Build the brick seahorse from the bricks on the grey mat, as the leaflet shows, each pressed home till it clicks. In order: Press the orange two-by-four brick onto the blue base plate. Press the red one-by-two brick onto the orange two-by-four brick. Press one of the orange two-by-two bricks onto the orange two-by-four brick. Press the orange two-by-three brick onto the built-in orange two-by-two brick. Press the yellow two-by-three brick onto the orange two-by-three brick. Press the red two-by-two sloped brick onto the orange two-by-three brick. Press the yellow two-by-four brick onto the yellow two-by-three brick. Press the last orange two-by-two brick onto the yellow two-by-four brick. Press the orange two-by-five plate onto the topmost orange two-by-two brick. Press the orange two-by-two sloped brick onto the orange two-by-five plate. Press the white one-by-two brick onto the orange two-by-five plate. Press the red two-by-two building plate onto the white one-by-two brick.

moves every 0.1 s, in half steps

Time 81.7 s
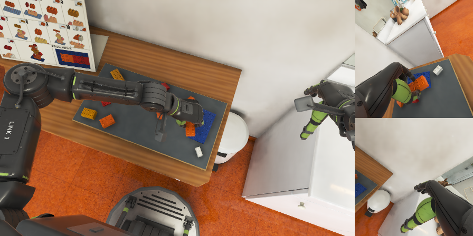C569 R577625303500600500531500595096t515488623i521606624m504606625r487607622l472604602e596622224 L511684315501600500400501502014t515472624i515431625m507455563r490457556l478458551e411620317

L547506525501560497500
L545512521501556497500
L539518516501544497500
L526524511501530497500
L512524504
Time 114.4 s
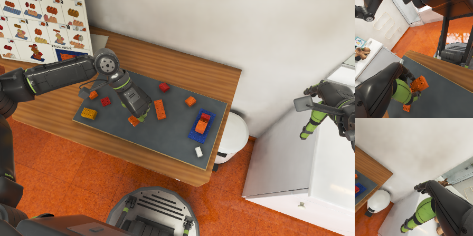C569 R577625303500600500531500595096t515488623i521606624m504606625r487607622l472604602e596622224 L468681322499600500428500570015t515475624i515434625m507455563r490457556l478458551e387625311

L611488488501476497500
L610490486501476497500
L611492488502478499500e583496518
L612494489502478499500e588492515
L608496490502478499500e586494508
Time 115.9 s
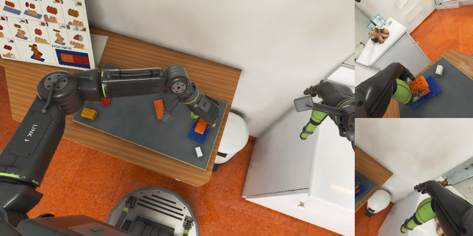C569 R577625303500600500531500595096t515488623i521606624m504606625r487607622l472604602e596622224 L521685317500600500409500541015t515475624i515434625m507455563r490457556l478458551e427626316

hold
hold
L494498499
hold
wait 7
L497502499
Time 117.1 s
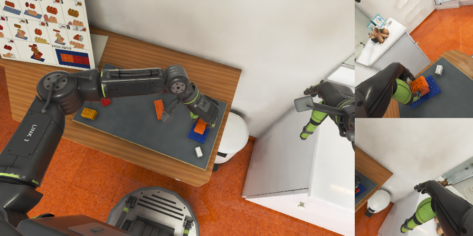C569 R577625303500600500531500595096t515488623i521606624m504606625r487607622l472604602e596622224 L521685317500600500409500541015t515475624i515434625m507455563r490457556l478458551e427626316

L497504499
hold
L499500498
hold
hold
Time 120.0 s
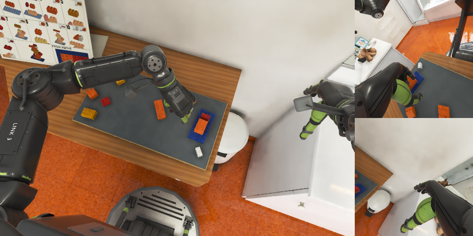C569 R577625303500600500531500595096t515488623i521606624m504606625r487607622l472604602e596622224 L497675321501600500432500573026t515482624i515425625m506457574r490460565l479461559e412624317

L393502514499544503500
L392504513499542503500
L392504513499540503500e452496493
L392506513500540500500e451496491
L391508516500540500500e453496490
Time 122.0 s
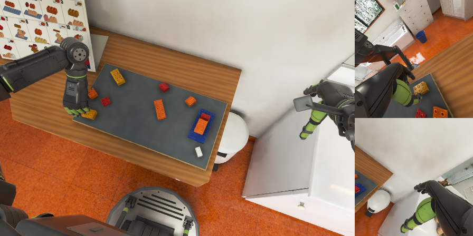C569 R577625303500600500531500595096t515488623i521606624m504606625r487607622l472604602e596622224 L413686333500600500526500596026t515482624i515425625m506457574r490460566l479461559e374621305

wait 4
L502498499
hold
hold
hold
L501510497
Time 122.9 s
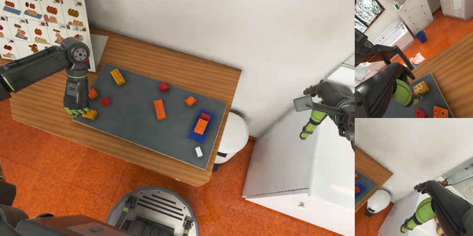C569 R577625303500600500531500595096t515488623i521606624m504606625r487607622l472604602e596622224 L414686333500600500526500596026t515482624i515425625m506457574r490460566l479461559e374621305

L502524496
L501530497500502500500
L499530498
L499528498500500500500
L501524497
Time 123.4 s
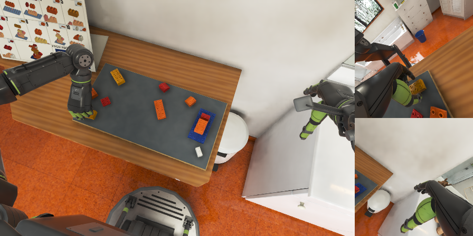C569 R577625303500600500531500595096t515488623i521606624m504606625r487607622l472604602e596622224 L414694332500600500527500596026t515482624i515425625m506457574r490460566l479461559e376624306

L501514497
L500508500
L500504500
L499500498
hold
hold
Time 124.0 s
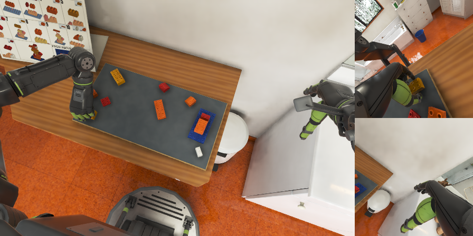C569 R577625303500600500531500595096t515488623i521606624m504606625r487607622l472604602e596622224 L414697332500600500527500596026t515482624i515425625m506457574r490460566l479461559e376625306

L499500498t500495500i500505500
hold
Li500505500
Lt500497500i500505500
Lt500497500i500505500
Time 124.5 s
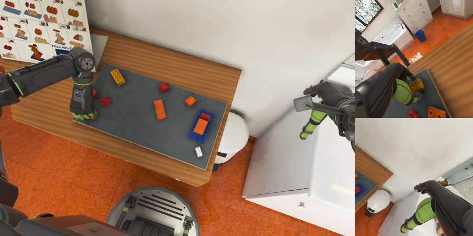C569 R577625303500600500531500595096t515488623i521606624m504606625r487607622l472604602e596622224 L414697332500600500527500596018t516477624i515431626m506457574r490460566l479461559e376625306

Lt500497500i500506500
Lt499500500i500502500
Lt500494499i501507498m500500499r500500499l500500499
L500492500t501487497i502513496m500500497r500500497l501500497
L499482498t501482496i502517495
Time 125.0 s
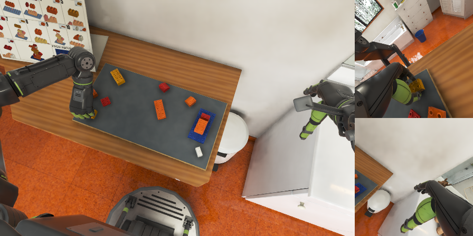C569 R577625303500600500531500595096t515488623i521606624m504606625r487607622l472604602e596622224 L414696332500600500527500596015t515476624i516434625m506457572r490460564l479461557e376625306

L499472498i502515495m500500497r500500497l501499497
L501466497t501482495i502516495m500500497r500500497
L501464497m500500497r500500497l500500498
L499470498m500500497r500500497l500500498e499480503
L499482498e502490503
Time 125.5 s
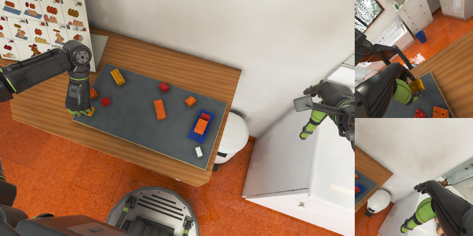C569 R577625303500600500531500595096t515488623i521606624m504606625r487607622l472604602e596622224 L414688332500600500527500596015t515475624i515434625m506456567r490460560l479460554e375622306

Lt502483496m500500497r500499497l500499498e500496500
hold
Lm500500497l500499498
L503496498500498500500m500499498r499499499
L518488495500486500500
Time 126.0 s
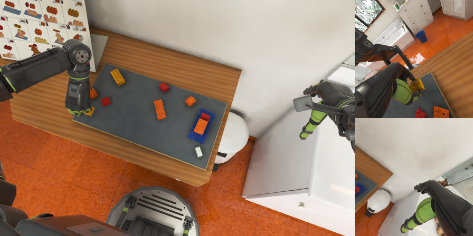C569 R577625303500600500531500595096t515488623i521606624m504606625r487607622l472604602e596622224 L415688332500600500525500597015t516475624i515434625m506456563r490459557l479459551e375621306

L542478492500474500500
L572474489500462500500r500498499l500499500
L596474486499454498500
L603476483499452498500
L608480483502454499500e535498518
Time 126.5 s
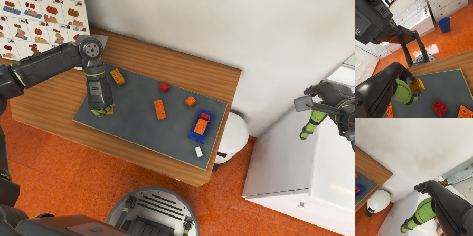C569 R577625303500600500531500595096t515488623i521606624m504606625r487607622l472604602e596622224 L437682329500600500487500599015t516475624i515434625m506456563r490457556l478458551e381622309

L610482482502454499500e538496518
L608482483501456497500e536500515
L608484483501456497500e541504516
L608486483501458497500e543502515
L608486483501458497500e549498516
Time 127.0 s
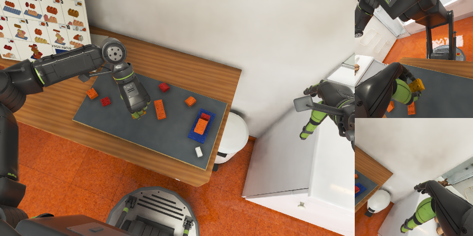C569 R577625303500600500531500595096t515488623i521606624m504606625r487607622l472604602e596622224 L467678325500600500449500586015t516475624i515434625m506456563r490457556l478458551e392621313

L609486484501458497500e550494515
L609488484502458499500
L608490483502458499500
L610490482502460496500
L608492483502460496500e565492508
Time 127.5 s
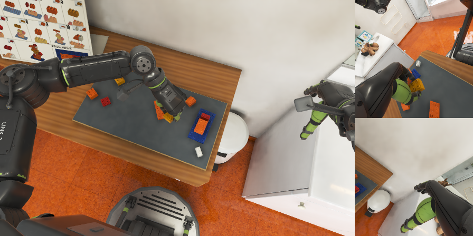C569 R577625303500600500531500595096t515488623i521606624m504606625r487607622l472604602e596622224 L497675320500600500421500561015t516475624i515434625m506456563r490457556l478458551e407620317

L605494485502460499500e568482506
L603496486502462499500
L588500489503472498500
L569506489502482496500
L539514494
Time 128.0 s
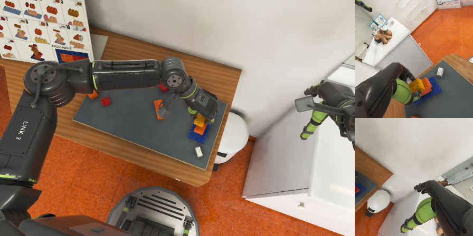C569 R578625303500600500531500595096t515488623i521606624m504606625r487607622l472604602e596622224 L520676317500600500408500539015t516475624i515434625m506456563r490457556l478458551e424618317

L515520497502498499500
L503516501
L499510498
hold
hold
hold
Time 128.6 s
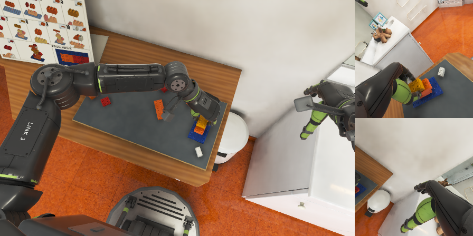C569 R577625303500600500531500595096t515488623i521606624m504606625r487607622l472604602e596622224 L521679317500600501408500538015t516475624i515434625m506456563r490457556l478458551e427620317

hold
hold
L496496500
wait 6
L498500497500502500500
L501500497498504501500
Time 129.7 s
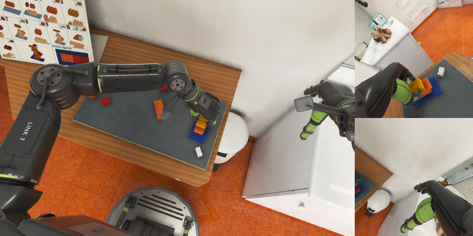C569 R577625303500600500531500595096t515488623i521606624m504606625r487607622l472604602e596622224 L521680317500600501408500539015t516475624i515434625m506456563r490457556l478458551e426620317

hold
L499500498
L497502499501500502500
L497504499
hold
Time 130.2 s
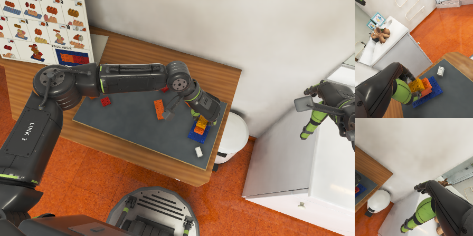C569 R577625303500600500531500595096t515488623i521606624m504606625r487607622l472604602e596622224 L521680317499600500408499540015t516475624i515434625m506456563r490457556l478458551e428621316

hold
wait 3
L497506499t502479494i503519494
L497512499t502478494
L496516500i503520494e503508498
L494520499e499506498
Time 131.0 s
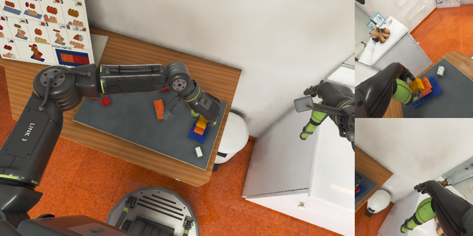C569 R577625303500600500531500595096t515488623i521606624m504606625r487607622l472604602e596622224 L521681317499600500408499540015t515475624i515434625m506456563r490457556l478458551e428621316

L496518500e502506499
L496516500
hold
hold
hold
E502500
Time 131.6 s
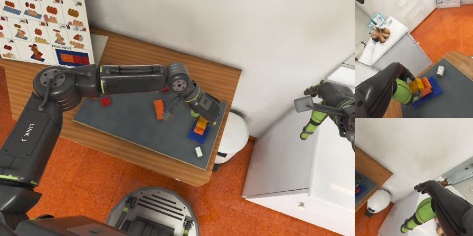C569 R577625303500600500531500595096t515488623i521606624m504606625r487607622l472604602e596622224 L521682317499600500408499540015t516475624i515435625m506456563r490457556l478458551e428621316

E519500
E548500
E578500
E595500
E591500
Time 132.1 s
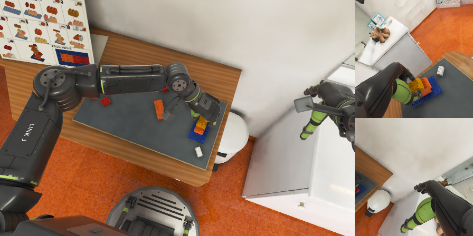C569 R577625303500600500531500595096t515488623i521606624m504606625r487607622l472604602e596622224 L521682317499600500408499540015t516475624i515435625m506456563r490457556l478458551e428621316

Lt501479494i503521493 E565500
hold
hold
hold
hold
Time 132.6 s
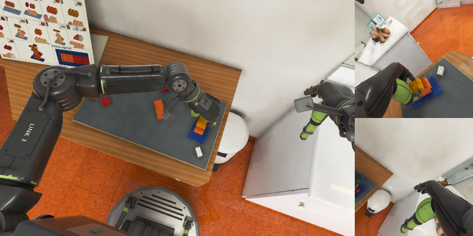C569 R577625303500600500531500595096t515488623i521606624m504606625r487607622l472604602e596622224 L521682317499600500408499540015t516475624i515435625m506456563r490457556l478458551e428621316

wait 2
L496510500t501481495i503518494
L496506498t500491498i501508498
L498502498t500501500i500499500
L498498498t500502500i500497500
L498496498t500504500i500496500
L498490498t500506500i500492500m500501504r500501502l500501501
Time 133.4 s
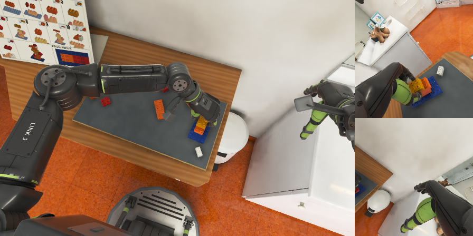C569 R578625303500600500531500595096t515488623i521606624m504606625r487607622l472604602e596622224 L521682317498600500408498540020t515478624i515432625m506456563r490457556l478458551e428621316

L496472498m500501507r500501504l501502505
L494456500500494498500t500502500m500501507r500501503l500501503
L489460511500468498500m500500506r500501506l501501505
L480474522500440500500t500499500m500500504l500501504e462446505
L472486528500426500500r500501505e464436503
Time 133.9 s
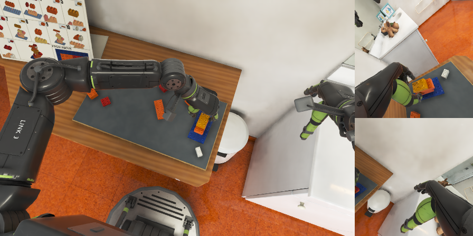C569 R577625303500600500531500595096t515488623i521606624m504606625r487607622l472604602e596622224 L519674320498600500402498518026t515482624i515425625m506457573r490459563l479461557e423613317

L468490531500424498500r500500502l500500502e470434498
L464498533498422498500m500500501r500500502e476448496
L465496535500422498500e482462495
L465498537500422500500
L465500539500422500500
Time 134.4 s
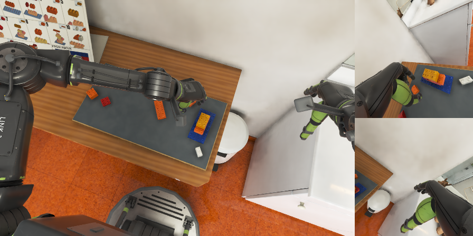C569 R577625303500600500531500595096t515488623i521606624m504606625r487607622l472604602e596622224 L511673329499600499413499450026t515482624i515425625m506457574r490459566l478461559e417601317

L463502541500422498500
L461504541500422498500
L461506541500422500500e520502500
L461508541500422500500e528500500
L461508541500422500500e530506500
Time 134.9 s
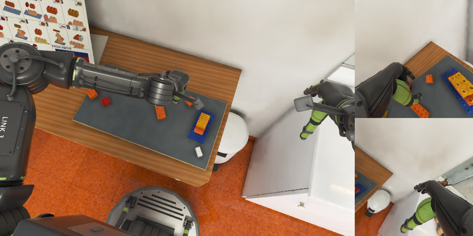C569 R577625303500600500531500595096t515488623i521606624m504606625r487607622l472604602e596622224 L501675341501600499468499405026t515482624i515425625m506457574r490459566l478461559e419602317

L459512541500422500500e534512499
L459512541500422500500
L459514541500422502500
L461518541500424502500
L461522539500428500500
